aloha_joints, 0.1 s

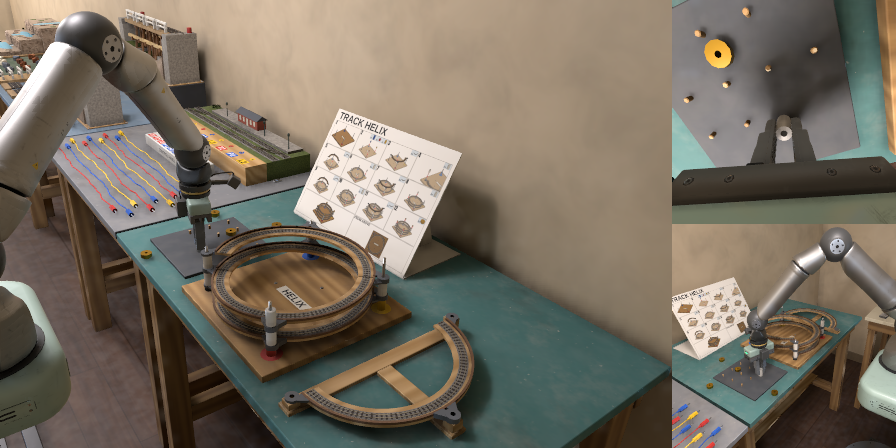R joints -27 43 4 99 -4 39 48, 506 270 32, -1 0 -100, -26 -97 0, 16. Torso joints 512. Base. Camera 37 -886 691, 53 72 -45, 81 -59 3
[-0.471, 0.750, 0.071, 1.724, -0.073, 0.675, 0.843, 0.15, 0.512, 0.000, 0.000, 0.000]

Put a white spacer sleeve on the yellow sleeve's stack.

[-0.470, 0.728, 0.073, 1.727, -0.071, 0.694, 0.841, 0.00, 0.512, 0.000, 0.000, 0.000]
